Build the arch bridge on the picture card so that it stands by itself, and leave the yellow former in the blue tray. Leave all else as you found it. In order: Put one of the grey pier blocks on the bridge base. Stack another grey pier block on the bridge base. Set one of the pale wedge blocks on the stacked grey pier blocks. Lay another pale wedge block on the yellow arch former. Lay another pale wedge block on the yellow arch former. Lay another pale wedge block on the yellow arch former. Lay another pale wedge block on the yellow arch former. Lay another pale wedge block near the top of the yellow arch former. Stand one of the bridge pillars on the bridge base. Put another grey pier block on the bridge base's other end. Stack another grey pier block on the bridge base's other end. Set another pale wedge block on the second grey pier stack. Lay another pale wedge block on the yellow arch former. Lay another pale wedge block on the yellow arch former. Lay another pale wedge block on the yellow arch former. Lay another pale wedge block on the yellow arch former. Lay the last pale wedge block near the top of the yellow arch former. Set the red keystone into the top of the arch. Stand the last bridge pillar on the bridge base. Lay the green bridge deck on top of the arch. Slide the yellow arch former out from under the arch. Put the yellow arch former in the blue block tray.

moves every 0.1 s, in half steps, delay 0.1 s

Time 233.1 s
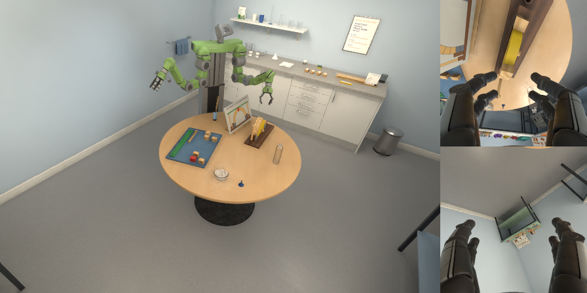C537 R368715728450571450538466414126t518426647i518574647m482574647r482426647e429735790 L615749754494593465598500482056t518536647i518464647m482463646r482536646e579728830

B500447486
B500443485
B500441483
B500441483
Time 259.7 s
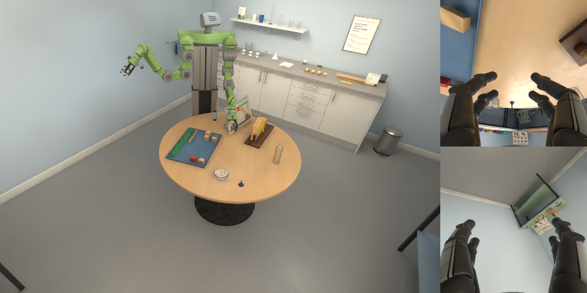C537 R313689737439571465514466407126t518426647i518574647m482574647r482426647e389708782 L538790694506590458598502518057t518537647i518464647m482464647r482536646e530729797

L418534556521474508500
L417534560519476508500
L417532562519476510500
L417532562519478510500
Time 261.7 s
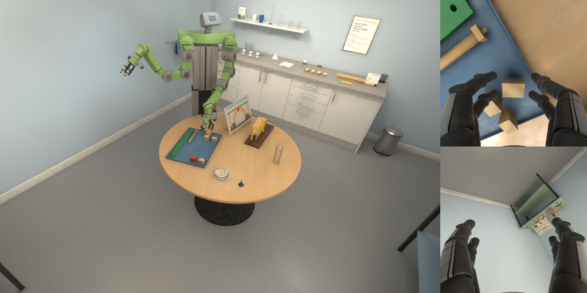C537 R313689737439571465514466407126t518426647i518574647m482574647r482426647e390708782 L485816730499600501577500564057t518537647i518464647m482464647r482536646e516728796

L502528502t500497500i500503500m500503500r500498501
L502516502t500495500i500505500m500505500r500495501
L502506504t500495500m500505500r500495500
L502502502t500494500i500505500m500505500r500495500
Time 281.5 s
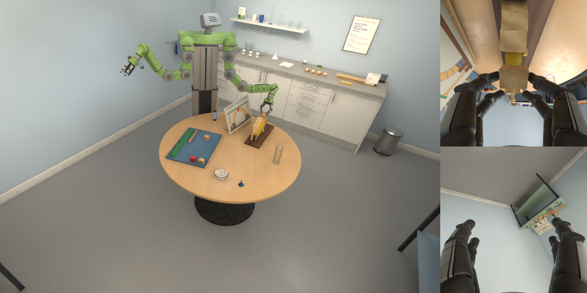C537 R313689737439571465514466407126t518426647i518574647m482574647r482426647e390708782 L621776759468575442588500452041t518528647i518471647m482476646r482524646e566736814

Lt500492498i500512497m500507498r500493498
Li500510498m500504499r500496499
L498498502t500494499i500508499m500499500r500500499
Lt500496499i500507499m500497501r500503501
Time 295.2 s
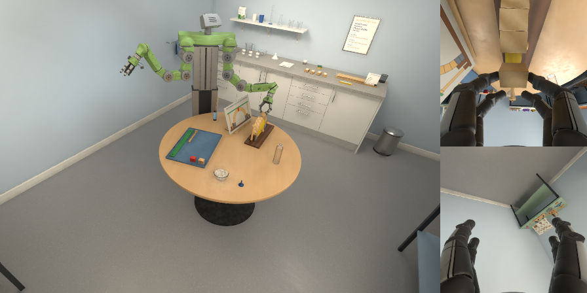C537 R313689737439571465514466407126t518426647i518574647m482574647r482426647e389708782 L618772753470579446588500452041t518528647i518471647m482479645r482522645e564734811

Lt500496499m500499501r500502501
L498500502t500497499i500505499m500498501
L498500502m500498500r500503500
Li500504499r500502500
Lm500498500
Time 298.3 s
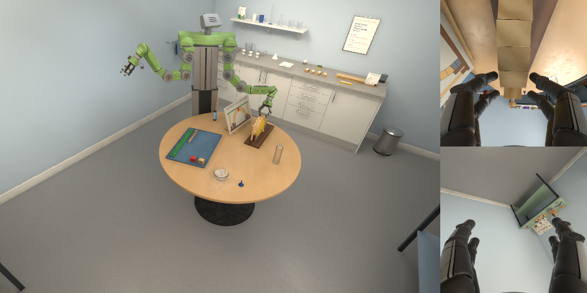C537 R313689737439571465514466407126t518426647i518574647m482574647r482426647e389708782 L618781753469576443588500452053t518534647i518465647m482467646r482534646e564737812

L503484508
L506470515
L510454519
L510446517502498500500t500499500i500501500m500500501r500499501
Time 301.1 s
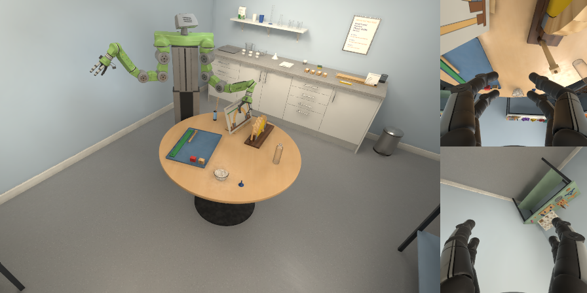C537 R255689730437571468509466407126t518426647i518574647m482574647r482426647e337708770 L562760721480586454591500459051t518533647i518466647m482466647r482533647e514729786

B508453493
B507461495
B505470496
B503479497
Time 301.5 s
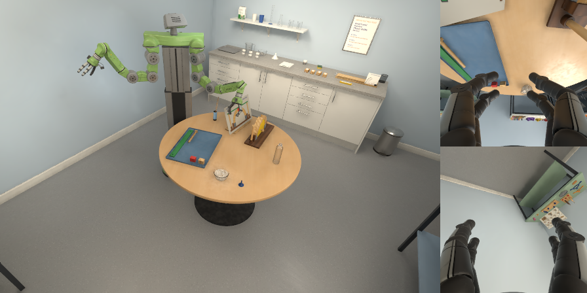C537 R234690727437571469507466406126t518426647i518574647m482574647r482426647e317708767 L541759713479587454591500458051t518533647i518466647m482466647r482533647e494729778

B501489498
B503495499
B508493499
B517485497
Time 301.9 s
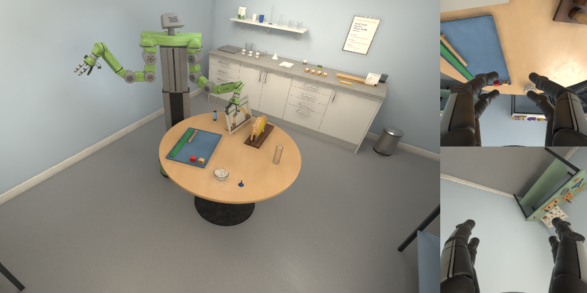C537 R231689727436571469506465406126t518426647i518574647m482574647r482426647e311708765 L537759711478586454590500457051t518533647i518466647m482466647r482533647e488729776

B525476496
B533468494
B539462493
B544458493
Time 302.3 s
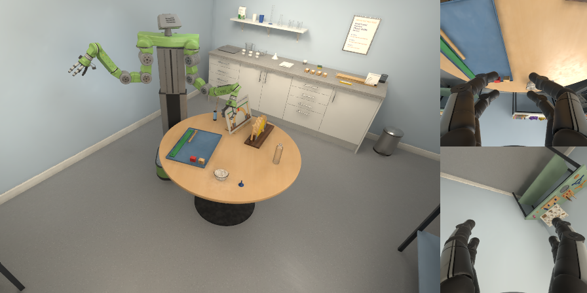C537 R221689718436571470505465406126t518426647i518574647m482574647r482426647e301708756 L527760697477586454590500456051t518533647i518466647m482466647r482533647e479729765

B546456493
B548454492
B548454491
B547455492
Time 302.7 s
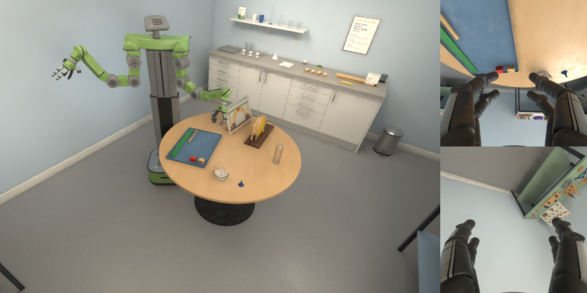C537 R200689699435571472503466406126t518426647i518574647m482574647r482426647e284708737 L506760672477586455589500454051t518533647i518466647m482466647r482533647e461729742

B545457493
B541461493
B534467494
B527474495
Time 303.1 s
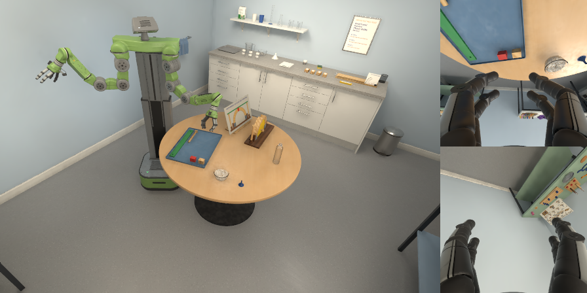C537 R181690683435571474501466406126t518426647i518574647m482574647r482426647e266708719 L487760649476587456588500452051t518533647i518466647m482466647r482533647e443729720

B520481497
B512489498
hold
L504500504
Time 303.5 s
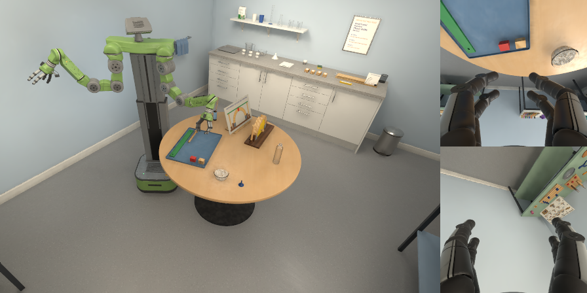C537 R174690677435571474500466406126t518426647i518574647m482574647r482426647e257708711 L479760641476587456587500451051t518533647i518466647m482466647r482533647e434729710

hold
hold
hold
hold
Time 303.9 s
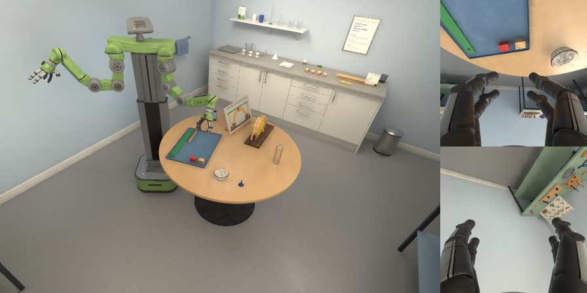C537 R176689679434571474500465406126t518426647i518574647m482574647r482426647e257708711 L480760642475586456587500451051t518533647i518466647m482466647r482533647e434729709

hold
hold
hold
L500518496502498498500
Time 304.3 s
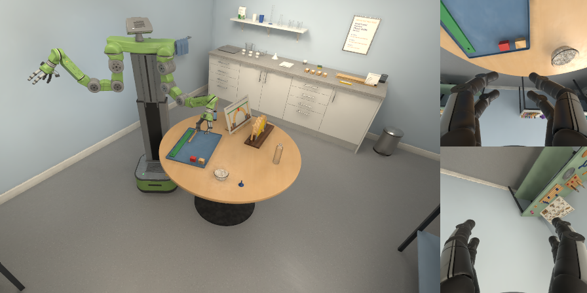C537 R175689678435571474500466406126t518426647i518574647m482574647r482426647e257708711 L480760641475586456587500451051t518533647i518466647m482466647r482533647e434729709

L499538486506496497500
R500500500 L497562474508492497500
L496578465511490495500
L496590463513488493500
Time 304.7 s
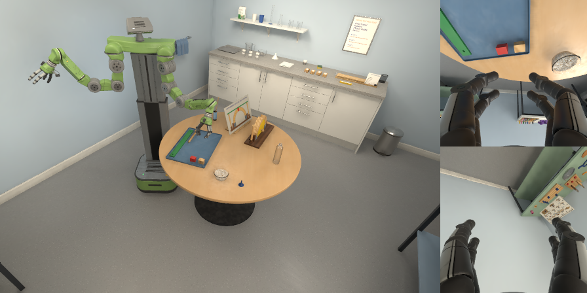C537 R175689678435571474500466406126t518426647i518574647m482574647r482426647e257708711 L479770637478589459589501455051t518533647i518466647m482466647r482533646e434732708

L496594461513486491500
L496596461513486491500
L496596461513486491500
L496590463513488491500
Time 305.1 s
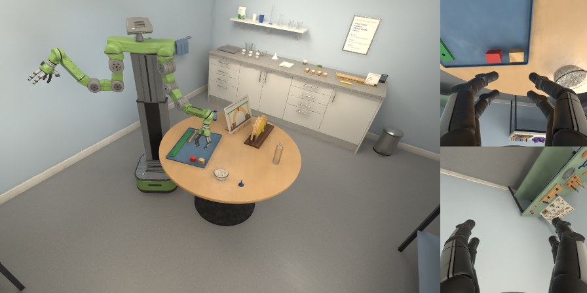C537 R175689678435571474500466406126t518426647i518574647m482574647r482426647e257708711 L479790628485593468593501463051t518533647i518466647m482466647r482533646e432735703

L495582467511488493500
L497562476509490495500
L498544484507494495500
L499522492
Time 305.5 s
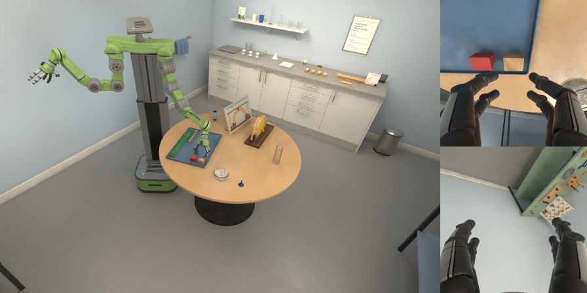C537 R175689678435571474500466406126t518426647i518574647m482574647r482426647e257708711 L478806622491596475595501470051t518533647i518466647m482466647r482533646e433735696

hold
hold
hold
hold
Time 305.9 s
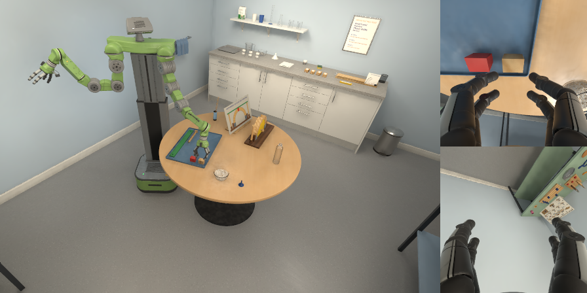C537 R175689678435571474500466406126t518426647i518574647m482574647r482426647e257708711 L478808621492597475595500470051t518533647i518466647m482466647r482533646e433735694

hold
L502498500
hold
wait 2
L498514504
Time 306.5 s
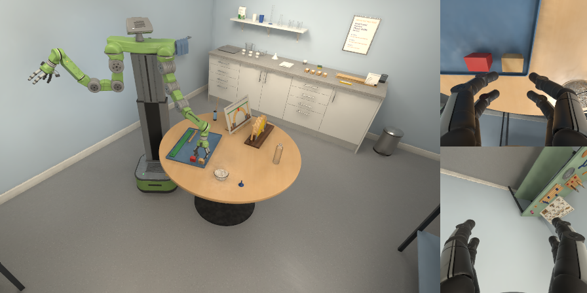C537 R175689678435571474500466406126t518426647i518574647m482574647r482426647e257708711 L478807621492597475595500470051t518533647i518466647m482466647r482533646e433735694

L496530504
L496538502
L498536502500498500500
L500530502
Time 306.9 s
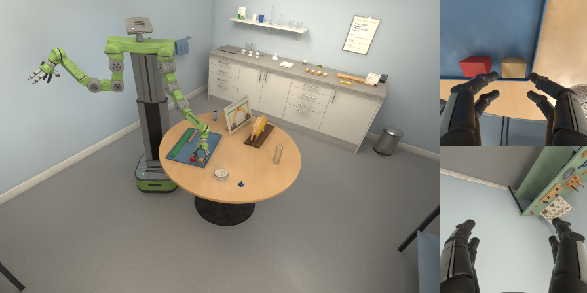C537 R175689678435571474500466406126t518426647i518574647m482574647r482426647e257708711 L478814621492597475595500470051t518533647i518466647m482466647r482533646e434735694

L500526504500500500500t500497500i500503500m500503500r500497500
L500516502t500495500i500505500m500506500r500495500
L500508502t500495500i500505500
Lt500496500i500505500m500505500r500495500
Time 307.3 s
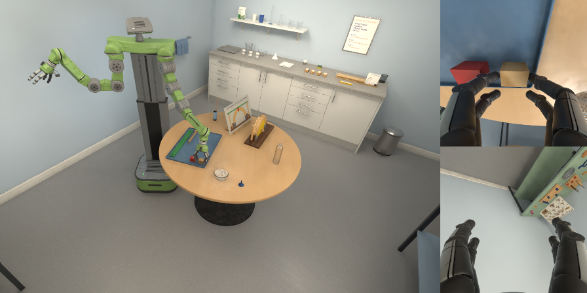C537 R175689678435571474500466406126t518426647i518574647m482574647r482426647e257708711 L478819621492597476596500470045t518530647i518469647m482470647r482530647e435734692

Lt500491498i500513497m500513497r500488497
Lt500480493i500528490m500527490r500474491
Lt500475491i500535486m500531486r500469487
L500496502t500483494i500525491m500514494r500486495
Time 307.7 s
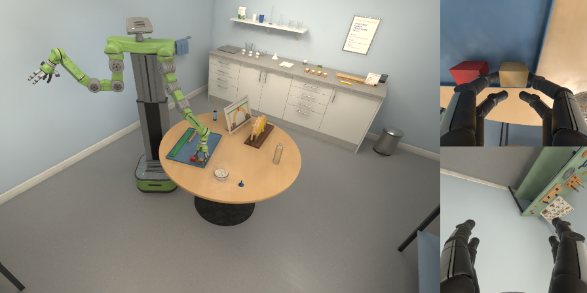C537 R175689678435571474500466406126t518426647i518574647m482574647r482426647e257708711 L478819621492597475596500470039t518527646i518472646m482489642r482512642e435734692

L500478502t500490497i500516496m500493504r500507504
L502456502t500493498i500511497m500488505r500512505
L504434502t500495499i500508498m500486505r500513505
L506418505498504502500t500496499i500506499m500489503r500511503
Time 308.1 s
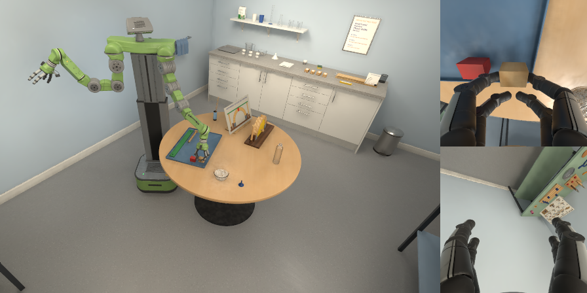C537 R175689678434571474500466406126t518426647i518574647m482574647r482426647e257708711 L478813621492597475596500471040t518528646i518471646m482487643r482514643e434735693

L513404511496510504500t500497499i500504499m500491502r500508502
L522396516493516505500t500498499i500503499m500494501r500506501
L530392517491520505500t500496499i500505499m500498500r500502500
L534392520491522505500t500493499i500511498m500505499r500496499
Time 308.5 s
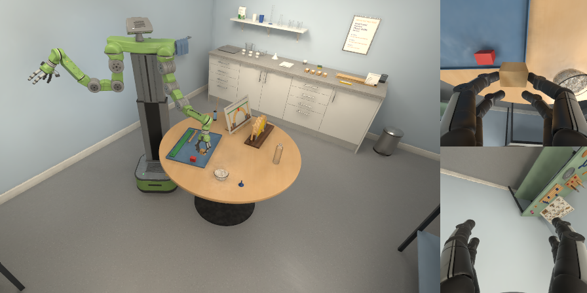C537 R175689678435571474500466406126t518426647i518574647m482574647r482426647e257708711 L481792623489595472593500463042t518528646i518471646m482476645r482524646e434733696

L534390520491522507500t500487497i500518495m500513496r500487496
L532390519491522507500t500482494i500525492m500519493r500481493
L530394519491520505500t500485496i500521494m500511496r500488496
L528404517493518505500t500490497i500515496m500499501r500501501
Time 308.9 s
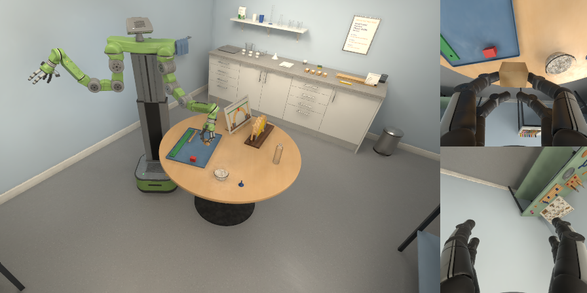C537 R175689678434571474500466406126t518426647i518574647m482574647r482426647e257708711 L487769627481593468586500449039t518527646i518472646m482490641r482510641e441726697

L523424514495514506500t500493498i500511497m500490504r500510504
L515446510496512504500t500495499i500508498m500488504r500513504
L509472507t500497499i500506499m500489503r500511503
Lt500498499i500504499m500492502r500508502
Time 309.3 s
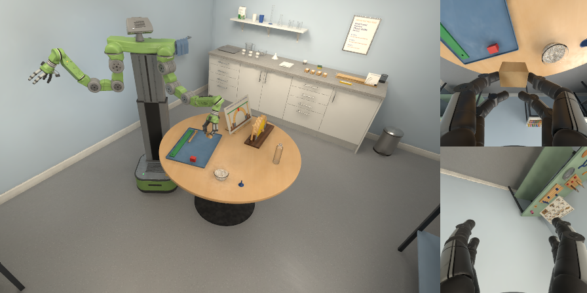C537 R175689678434571474500466406126t518426647i518574647m482574647r482426647e257708711 L491755629476591466581500441040t518528646i518471646m482482644r482518644e447717696

L500498502r500505501
Lt500493498i500508498m500502499r500498499
Lt500489497i500515496m500510497r500490497
Lt500482495i500524492m500519493r500481493
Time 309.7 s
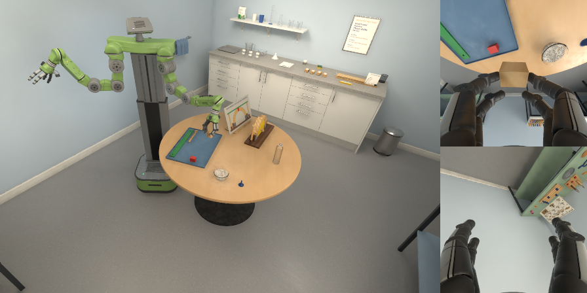C537 R175689678434571474500466406126t518426647i518574647m482574647r482426647e257708711 L492755630476591466581500441041t518528646i518471646m482478645r482522645e447716696

Lt500481494i500527491m500518493r500482493
L498498502t500482495i500526492m500511496r500489496
Lt500487497i500519495m500497502r500503502
Lt500490498i500515497m500492504r500508504
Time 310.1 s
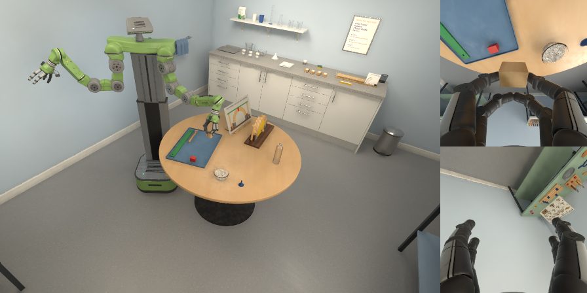C537 R175689678434571474500466406126t518426647i518574647m482574647r482426647e257708711 L491755630476591466581500441039t518527646i518472646m482494639r482507640e447716696

Lt500492498i500511498m500489504r500511504
Lt500494499i500509499m500490504r500510504
Lt500496499i500507499m500491503r500509503 B498502501
Li500506499m500493502r500507502 B492509504
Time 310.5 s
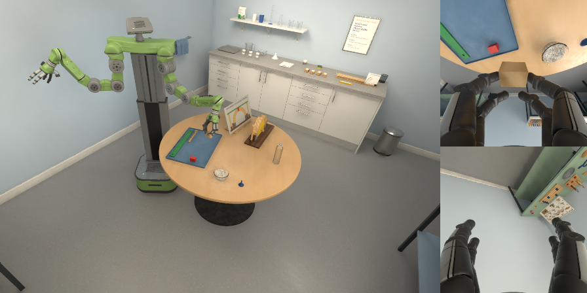C537 R175689678435571474500466406126t518426647i518574647m482574647r482426647e257708711 L491755630476591466581500441040t518527647i518471647m482483644r482518645e447716696

L502498504t500497499i500505499m500495501r500505501 B483519509
Lm500496501 B474529513
Lr500502500 B467538517
Lt500494499i500508498m500502499r500498499 B461544519
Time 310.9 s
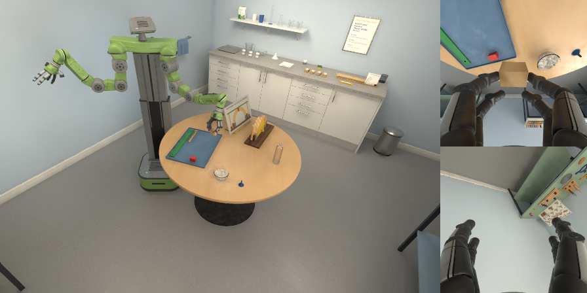C537 R184690680436571472503466406126t518426647i518574647m482574647r482426647e265708715 L502755641477591466582500443041t518528647i518471647m482477646r482523646e455716705

Lt500492498i500511497m500506498r500494498 B458547521
L500500502500500502500t500490498i500513497m500508498r500493498 B457547522
Lt500491498 B459545521
Lt500492498i500511498m500501500r500499500 B463541519
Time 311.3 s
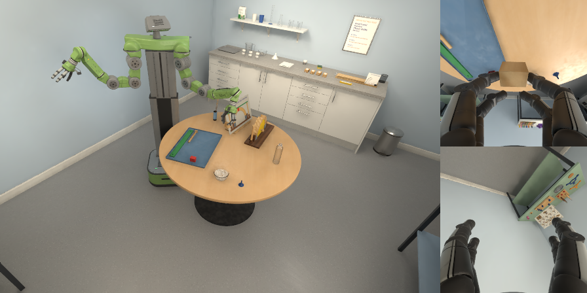C537 R211688690437571468509465407126t518426647i518574647m482574647r482426647e286708728 L530755671478591464586501449040t518527647i518471646m482482644r482518644e477716730

Lt500494499i500508499m500497501r500503501 B468536517
L494496497t500495499i500507499m500495501r500505501 B475528513
Lt500496499i500506499m500495501r500505501 B484519509
Lt500497499i500505499m500495501r500505501 B493509504
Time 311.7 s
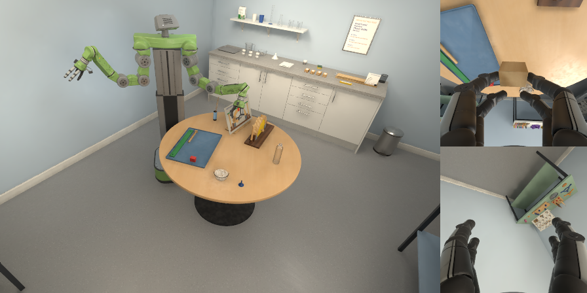C537 R227689697438571465513465407126t518426647i518574647m482574647r482426647e302708739 L547755692479591463588501453041t518527647i518470647m482480645r482520645e493716750

B497507503
B497515505
Lt500494499i500509498m500503500r500497500 B494527510
Lt500491498i500514497m500508498r500492498 B490539514
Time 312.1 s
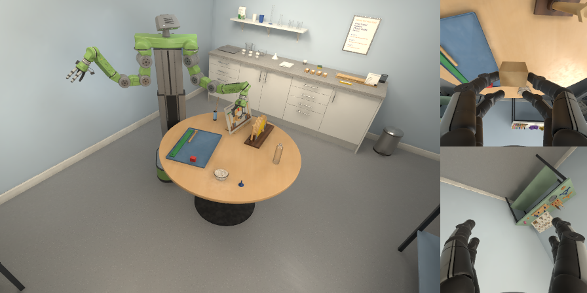C537 R230691695440572465514466407126t518426647i518574647m482574647r482426647e307708741 L550754695481591463589500454041t518528647i518470647m482476646r482524646e498716755

Lt500490498m500508498r500492498 B487548518
Lt500492498i500511497m500504499r500497499 B485555520
Lt500494499i500509498m500498501r500502501 B485558522
Lt500495499i500507498m500495501r500505501 B485557521
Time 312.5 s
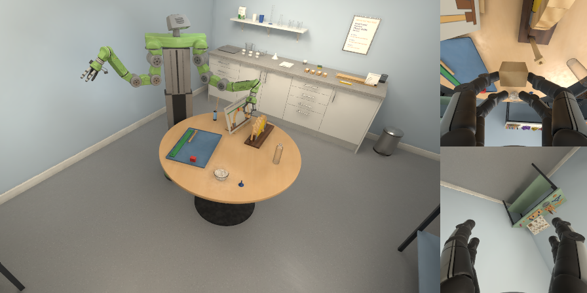C537 R259688698441571461519465408126t518426647i518574647m482574647r482426647e328708746 L578755715482591462591501459040t518527647i518471647m482483644r482517644e518716769

Lt500496499i500506499m500494501r500505501 B486553520
Lt500496499i500505499r500504501 B488546517
Lt500497499i500505499m500497501r500503501 B491538515
Li500504499m500497501r500503501 B493528511
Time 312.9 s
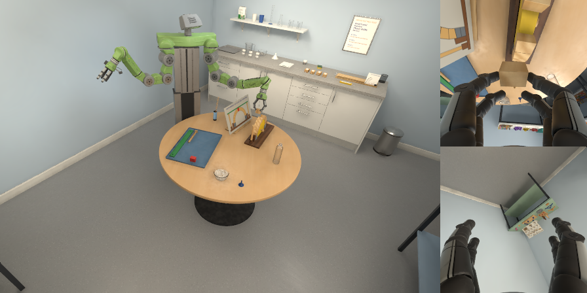C537 R284689699443571458524466409126t518426647i518574647m482574647r482426647e352708751 L602755735484591461593501464041t518528647i518471647m482478645r482523646e540716786

Li500505499m500498500 B496517506
Lt500495499i500507499m500501500r500499500
Lt500493499i500510498m500505499r500495499
Lt500491498i500513497m500508498r500492498
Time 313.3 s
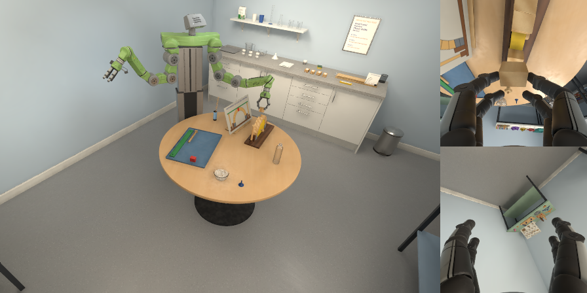C537 R292688701444571457526465410126t518426647i518574647m482574647r482426647e360708754 L609755741485591461594501465041t518528647i518471647m482476646r482524646e547716792

Lt500492498i500511497m500505498r500495498
Lt500494499i500509498m500501500r500500499
Lt500495499i500507499m500496501r500504501
Lt500496499i500506499m500495502r500505502
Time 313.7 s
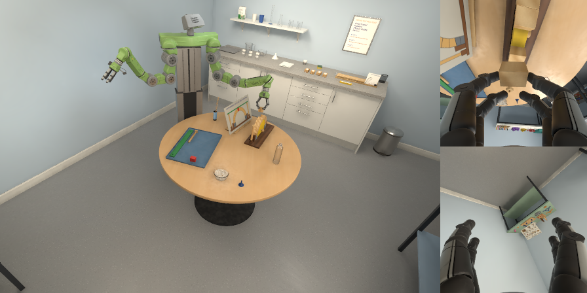C537 R290690700444571457526466410126t518426647i518574647m482574647r482426647e360708754 L607755740485591461594500465040t518528647i518471647m482482645r482519644e547716792

Lt500496499i500505499m500495501r500504501
Lt500497499i500505499r500503501
Li500504499
L498498502m500498500r500502500
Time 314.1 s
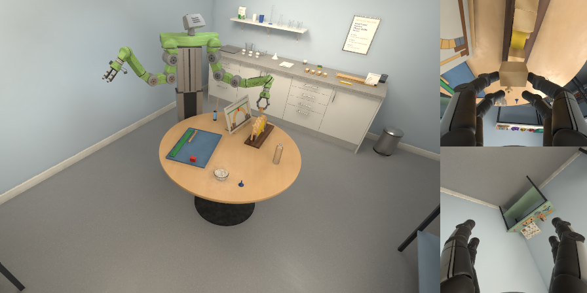C537 R291689700444571457526466410126t518426647i518574647m482574647r482426647e360708754 L608755740485591461594501465041t518528647i518470647m482477646r482524646e548716792

L503512508498504500500t500496499i500506499m500501500r500500499
L510530515496508502500t500494499i500509498m500503499r500497499
L516546522494514503500t500492498i500512497m500507498r500494498
L520556524492516503500i500512497r500494499
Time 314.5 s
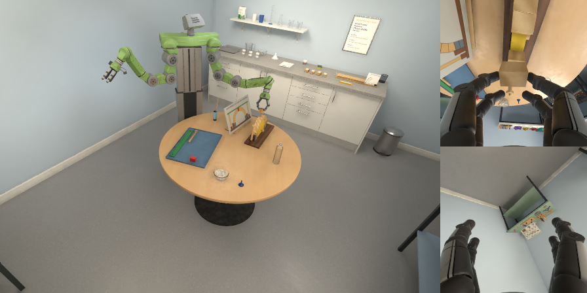C537 R290689700444571457526466410126t518426647i518574647m482574647r482426647e360708754 L609759742483590460592501461041t518528647i518471647m482478645r482523645e548717793

L516550522492514501500i500510498m500503500r500497500
L510536517494510499500t500494499i500508499m500498501r500501501
L505518511498506500500t500496499i500507499m500496501r500504501
Li500506499m500496501r500504501
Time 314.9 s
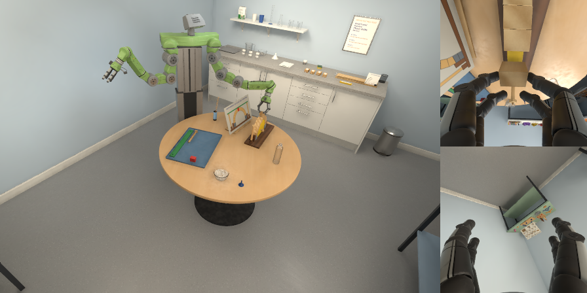C537 R291689700444571457526466410126t518426647i518574647m482574647r482426647e360708754 L612769745477588457588500453041t518527647i518470647m482481645r482520645e553718795

L498498502t500497499i500505499m500496501r500504501
Lr500503501
L500500500i500504499m500497500
L502510502498500500500i500505499m500499500
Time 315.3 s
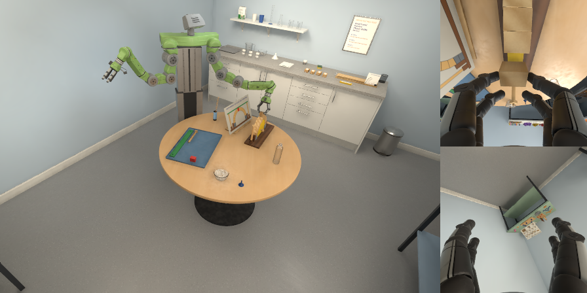C537 R290689700444571457526466410126t518426647i518574647m482574647r482426647e360708754 L612769746477588458588500452041t518528647i518470647m482477646r482524646e553718795

L504522504496500502500t500495499i500508498m500502499r500498499
L506528505496500502500t500493499i500511498m500506499r500494499
L506526503496500502500t500492498i500512497m500507498r500494498
L504520502i500511498m500505499
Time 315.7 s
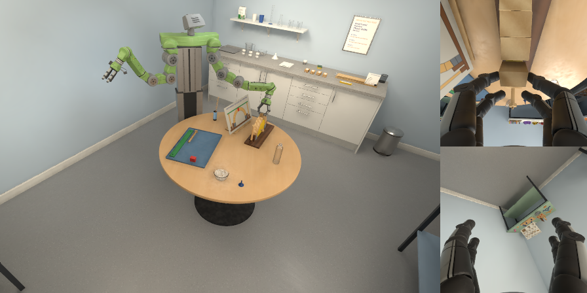C537 R290689700444571457526466410126t518426647i518574647m482574647r482426647e360708754 L613774746476586456588500452040t518528647i518471647m482479645r482521646e554719795

L500516504t500494498i500509498m500500501r500501500
L499512506t500495499i500507499m500497501r500503501
L499510506t500496499i500506499m500495501r500504501
L502504504t500497499i500505499r500504501
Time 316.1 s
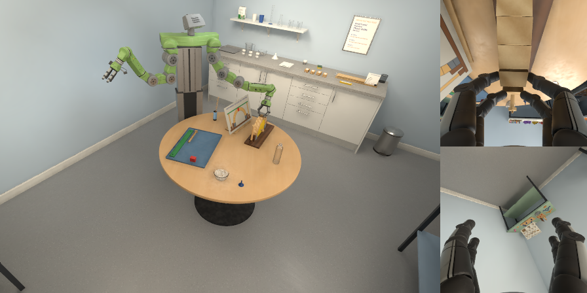C537 R290689700444571457526466410126t518426647i518574647m482574647r482426647e360708754 L614778746476586455588500452041t518528647i518471647m482480645r482521645e555719796

Li500505499m500497501
hold
Lt500494499i500508498m500502499r500498499
Lm500504499r500496499
Lt500498500i500503500m500501500r500499500
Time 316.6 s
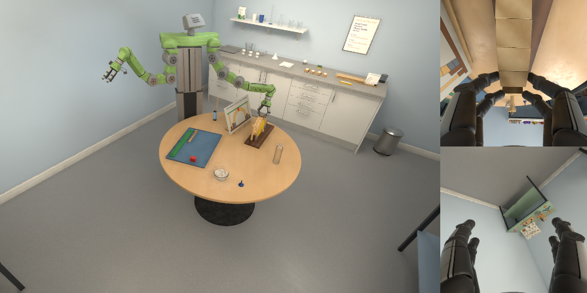C537 R290689700444571457526466410126t518426647i518574647m482574647r482426647e360708754 L614778746476586455588500452041t518528647i518471647m482477646r482523646e555719796

Lt500501500i500499500m500498501r500502501
Lt500502500i500498500m500496501r500504501
Li500498499m500496500r500504500
Lt500503500i500497500m500496500r500504500
